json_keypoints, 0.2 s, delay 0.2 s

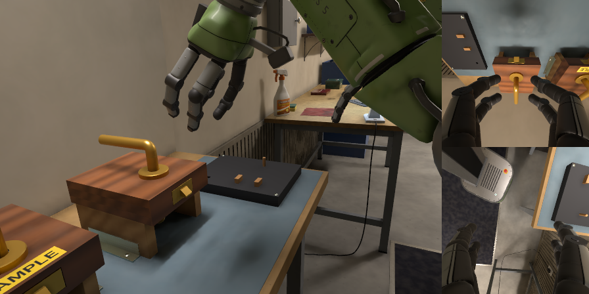R 344 -183 989, 3 12 -99, 88 47 8, 126, tips 18 -74 147, 18 74 147, -18 74 147, -18 -74 147. L 448 225 1073, 47 11 -88, -26 96 -2, 50, tips 18 33 146, 18 -33 146, -18 -32 146, -18 32 146. Base. Camera 112 502 1157, 69 -65 -31, -70 -71 -6
{"right": {"points": [340.3, -196.9, 1107.9, 280.0, -217.2, 982.7, 408.4, -148.6, 995.0], "thumb": [18.4, -73.8, 146.7], "index": [18.4, 73.7, 146.7], "middle": [-18.4, 73.7, 146.7], "ring": [-18.4, -73.7, 146.7]}, "left": {"points": [391.9, 211.9, 1178.6, 438.9, 258.9, 1072.8, 457.2, 191.7, 1074.0], "thumb": [18.4, 33.0, 146.4], "index": [18.4, -32.6, 146.4], "middle": [-18.4, -32.4, 146.4], "ring": [-18.4, 32.2, 146.3]}, "base": [0.0, 0.0, 0.000]}

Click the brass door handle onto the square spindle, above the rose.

{"done": true}
